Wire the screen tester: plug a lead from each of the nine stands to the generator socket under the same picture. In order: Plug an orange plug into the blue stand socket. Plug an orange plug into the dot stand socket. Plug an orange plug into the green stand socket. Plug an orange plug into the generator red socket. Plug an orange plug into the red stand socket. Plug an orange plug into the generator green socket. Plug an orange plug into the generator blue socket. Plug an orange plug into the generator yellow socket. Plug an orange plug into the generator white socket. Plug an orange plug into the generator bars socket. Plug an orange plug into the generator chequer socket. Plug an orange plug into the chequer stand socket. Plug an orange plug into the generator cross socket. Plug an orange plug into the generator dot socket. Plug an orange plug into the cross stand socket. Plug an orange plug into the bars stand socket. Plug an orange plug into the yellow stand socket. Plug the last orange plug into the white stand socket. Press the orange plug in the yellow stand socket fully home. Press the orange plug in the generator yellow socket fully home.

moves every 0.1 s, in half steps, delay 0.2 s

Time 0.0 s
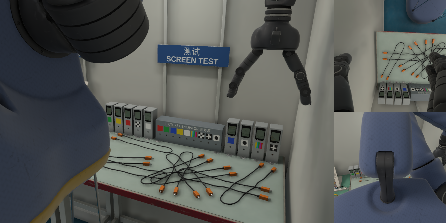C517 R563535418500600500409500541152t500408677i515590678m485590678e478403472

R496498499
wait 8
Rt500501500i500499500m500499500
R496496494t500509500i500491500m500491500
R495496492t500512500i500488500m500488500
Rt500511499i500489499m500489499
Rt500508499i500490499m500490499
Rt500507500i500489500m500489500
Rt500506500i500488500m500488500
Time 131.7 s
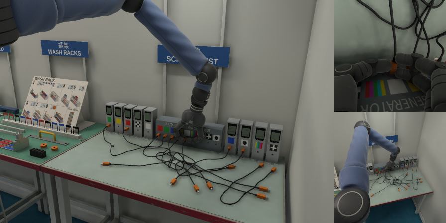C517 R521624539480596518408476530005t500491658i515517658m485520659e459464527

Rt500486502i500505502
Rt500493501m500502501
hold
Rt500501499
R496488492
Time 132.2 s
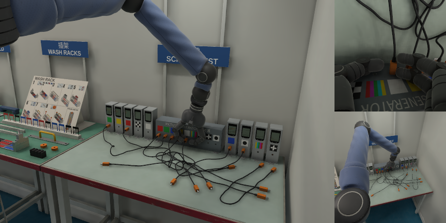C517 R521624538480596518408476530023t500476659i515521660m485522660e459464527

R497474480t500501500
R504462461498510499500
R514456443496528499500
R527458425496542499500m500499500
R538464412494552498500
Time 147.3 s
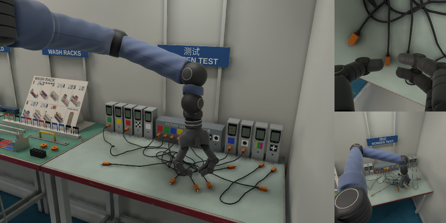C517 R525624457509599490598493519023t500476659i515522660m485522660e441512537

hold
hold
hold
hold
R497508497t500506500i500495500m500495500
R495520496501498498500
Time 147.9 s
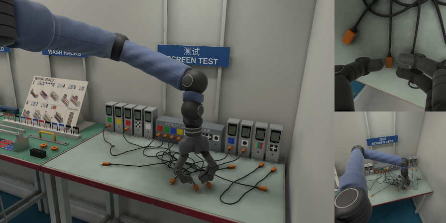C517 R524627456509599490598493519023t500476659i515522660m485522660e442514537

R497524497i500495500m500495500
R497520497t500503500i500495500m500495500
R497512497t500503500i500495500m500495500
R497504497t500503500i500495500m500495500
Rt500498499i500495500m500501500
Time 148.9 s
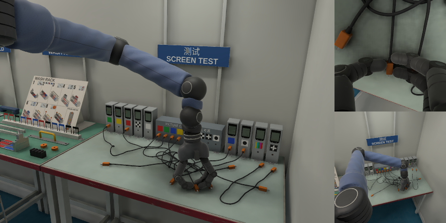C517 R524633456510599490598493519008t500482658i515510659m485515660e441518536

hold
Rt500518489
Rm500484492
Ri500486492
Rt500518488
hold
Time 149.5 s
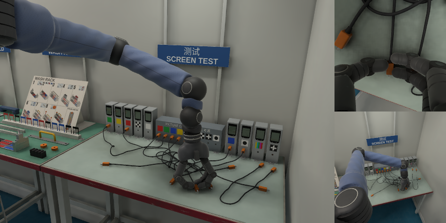C517 R524633456509599490598493519004t500485658i515510659m485514660e441518536

R498494499
R498480499
R498466499500502500500
R499454504498514499500
R497448509498532499500
R499446515499552497500
R500452517497566497500e499444508
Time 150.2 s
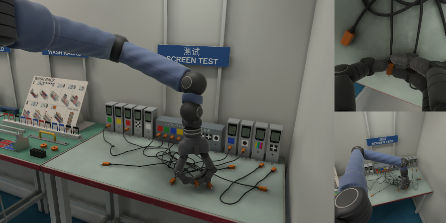C517 R524625457509599488599492512004t500485658i515510659m485514660e440511538

R500454523497574497500e502444505
R498458529497576497500e503448503
R499462533497574497500e508446501
R500466536497574497500
R501470539497576497500
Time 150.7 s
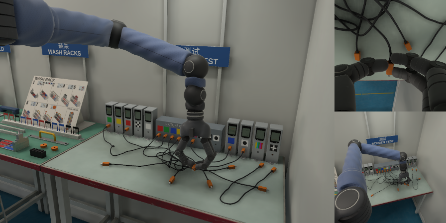C517 R524614463502598482586489450004t500485658i515510659m485514660e439495540

R501474543497576497500
R501478543497574497500
R501482545499574497500
R502486547499574496500
R503490546497574497500e535444479
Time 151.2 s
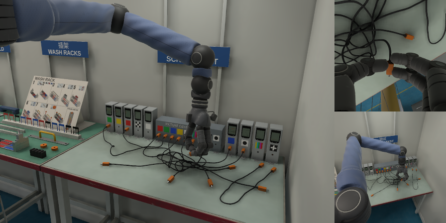C517 R524607475491598482533485407004t500485658i515510659m485514660e443480538

R503494546498576499500
R503496546499576502500
R503500544499574502500
R505502546499574502500
R505504546499574502500
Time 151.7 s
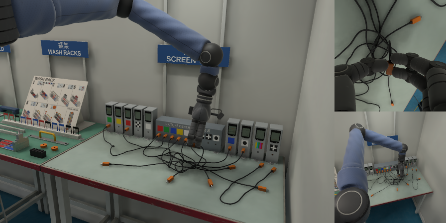C517 R525606489481598489465483408004t500485658i515510659m485514660e454465530

R505508544499576504500
R506510543499576504500
R506512543499576502500
R504512542499574502500e547474458
R505514540499574502500e545476459
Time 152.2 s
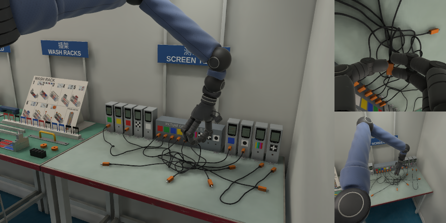C517 R527609502475597503414479454004t500485658i515510659m485514660e467455520

R507516539499574502500
R507520539499574502500
R508524541499562502500
R510526544499548502500
R513530547498526499500
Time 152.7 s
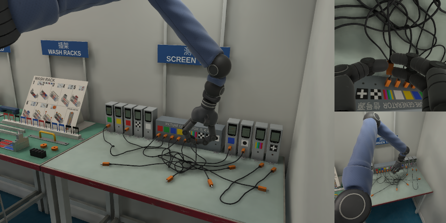C517 R529614514479596518405476519004t500485658i515510659m485514660e475449511

R515532546499510497500
R512528536501502498500
R509518522
R503508510
hold
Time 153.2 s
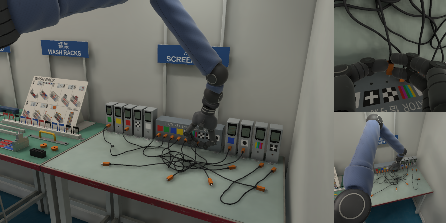C517 R533623526482596520410476535004t500485658i515510659m485514660e478455511

hold
hold
R498496499
R499496502
R502494505497498501500
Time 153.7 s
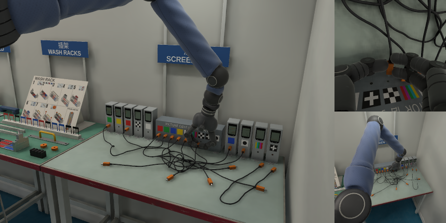C517 R533624527482596521410476535004t500485658i515509659m485514660e478455511

R505494510497496501500
R505494510
R505496510
R503496510
R501496509
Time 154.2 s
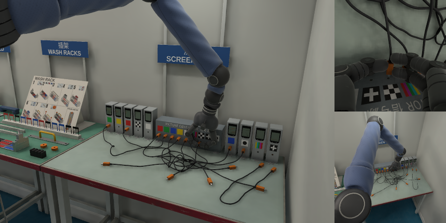C517 R535624529481596519409476534004t500485658i515509659m485514660e478456511

R503496510
R504496512
R503496514
R505496515
R503498514
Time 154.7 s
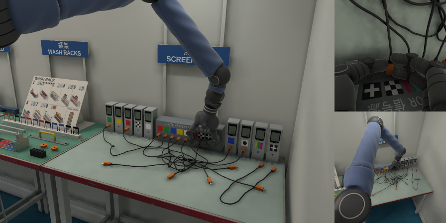C517 R536624531481596519409476534004t500485658i515509659m485514660e479457511

R502496511
hold
hold
hold
R501496504
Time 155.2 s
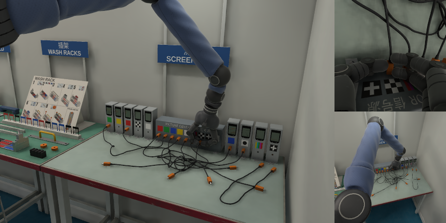C517 R536624532481596519409476534004t500485658i515509659m485514660e479457511

R498496499
R497496497
R497496497
R497496497
hold
hold
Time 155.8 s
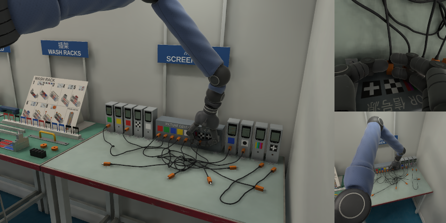C517 R536624532481596519409476534004t500485658i515509659m485514660e478456511

hold
Rt500517489i500488493m500486492
Rt500507495i500497497m500494496
Rt500496499i500508500m500504499
Rt500492500i500512501m500508500
Rt500491501i500513502m500508501
Rt500494501i500507502
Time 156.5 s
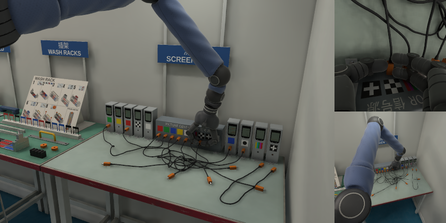C517 R536624532481596519409476534012t500481658i515515658m485517659e478456511

Rt500498501m500502501
Rt500501500
R498490495500496500500t500501500i500499500
R496478488500492500500
R494472481500480500500
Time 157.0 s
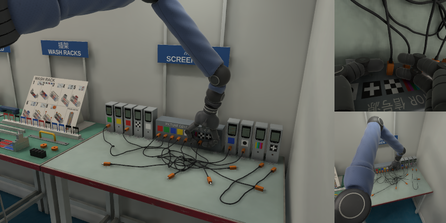C517 R536623531481596519409476533023t500477659i515522660m485522660e478456511

R494472476501460498500
R495474473501442496500
R497476467501432496500
R498478465501426498500
R499478461501424498500
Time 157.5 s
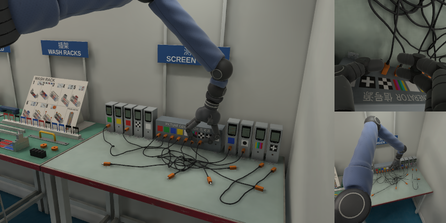C517 R535617526478597513402478500023t500477659i515521660m485522661e474456515

R500480460503424499500
R499484457503426499500
R499488457501426496500e473544528
R497490456501424496500
R498490459501424498500
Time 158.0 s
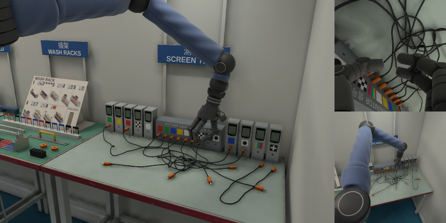C517 R535613514478597496430482431023t500477659i515521660m485522661e463466525

R499492457501426498500
R499494457503426499500
R499494457503426499500
R499496455502424501500
R501498456503424503500
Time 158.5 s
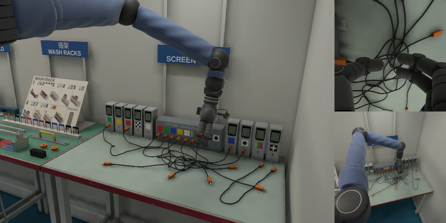C517 R536612502487598486492485402023t500477659i515521660m485522661e450479535

R501500456503424503500e480554514
R499500455503426503500e482546508
R499500457503426503500e492518505
R499502455503424503500e497516503
R501504456503424503500e493534502
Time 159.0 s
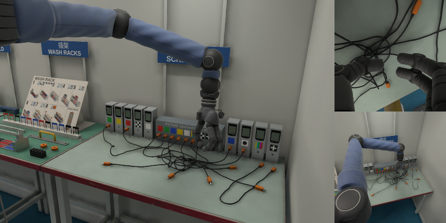C517 R536613491496598483558488420023t500477659i515521660m485522661e443490538

R501506456501426503500
R500508458501426503500
R500512458503426503500
R500512458503428503500
R502512460503432503500e520514490
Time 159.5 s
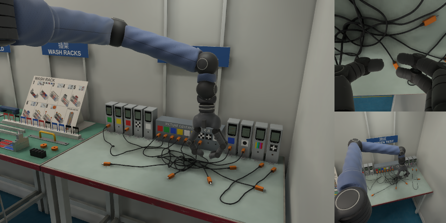C517 R537616480505599486597492477023t500477659i515521660m485522661e440501539

R502520460501450503500e534488487
R502532458502478501500
R500538464
R500534477
R498524489
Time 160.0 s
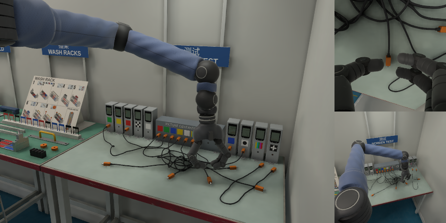C517 R538622470508599490599493513023t500477659i515521660m485522661e445503537

hold
R498498499500500500500
hold
hold
R497508497t500505500i500495500m500494500
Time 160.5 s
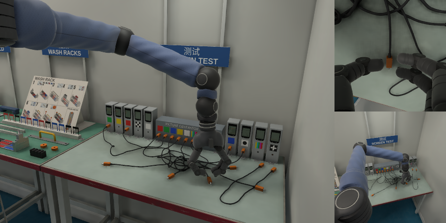C517 R538627468508599490599493513023t500477659i515521660m485522661e447507536

R497520497
R497522497498498499500i500495500m500494499
R499518497t500503500i500495500m500494499
R499512497t500503500i500495500m500494500
R499504497t500503500i500495500m500498500
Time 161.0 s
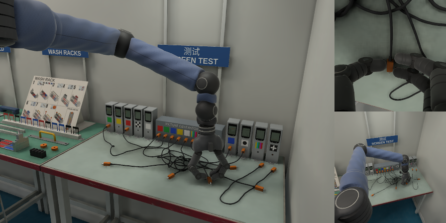C517 R538632468508599489599493513011t500482659i515516660m485515660e446511535

Rt500498500i500495500m500501500
Rt500498500i500495500
Rt500503498i500498498m500497499
Rt500511494i500493495m500491496
Rt500518490i500488493m500486493
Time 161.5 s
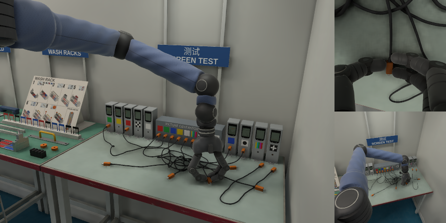C517 R538633468508599489599493513008t500482659i515510660m485514660e447511535

R496498499t500519489i500486492m500484492
hold
Rt500519488i500486492m500484492
R499498497
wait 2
R496482499
R493464502
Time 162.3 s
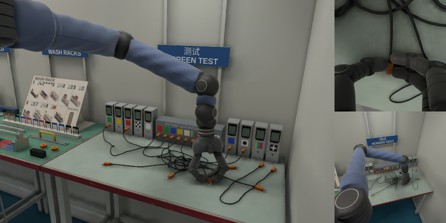C517 R538633468508599489599493513004t500485658i515509659m485513659e446511535

R481446510500504500500e488462510
R470436519500512500500
R458438527500536500500
R454446532502560501500
R448456537502572501500
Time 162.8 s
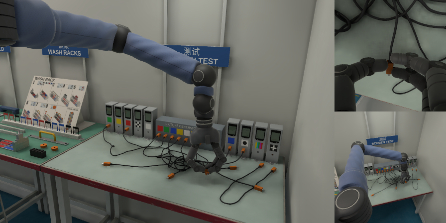C517 R534623471508599489599493509004t500485658i515509659m485513660e442503538

R446464538501574503500
R443468541501574503500e481434506
R442470543501574503500e482436504
R439474544501574503500e482440502
R439480544499572502500e480440501
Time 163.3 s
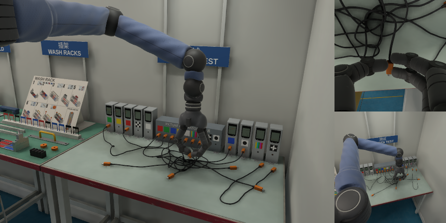C517 R519611482498599488581494442004t500485658i515509659m485513660e432481542

R441482545500572500500
R441484547502574501500
R439486546501574503500
R441488545501574503500
R441492547502574501500
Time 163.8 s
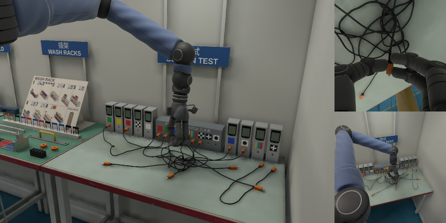C517 R502606495490599493525496403004t500485658i515509659m485513660e425465542

R440492548502572501500e476452496
R439494550503572499500e472452494
R439496550501574498500
R439498550501574498500
R441500551501574498500
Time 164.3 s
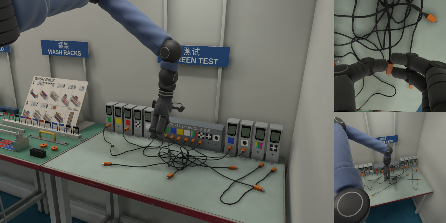C517 R486605509488599502458497409004t500485658i515509659m485513660e416451541

R443502552503574499500
R444504554503574499500
R444506554501574498500e447482500
R446508555501574498500e442484500
R447512558501574498500e442492502
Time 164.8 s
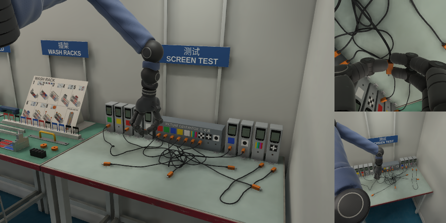C517 R471606524493599510409498458004t500485659i515509659m485513660e401444541

R451514559501574498500
R455516560501572498500
R458522563501566498500
R463530572503542499500e422558516
R469536574e406606525
